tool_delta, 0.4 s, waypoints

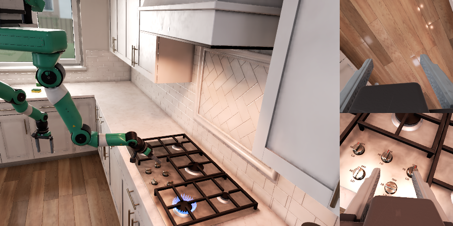R -33 749 1212, 51 73 45, 67 -2 -74, 54. L -768 860 1421, 0 100 0, 100 0 -6, 80. Base. Camera 1842, 2 35 93, 100 -7 0

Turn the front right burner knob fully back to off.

R462500541500500500500 L498500553500501500500 B500500500
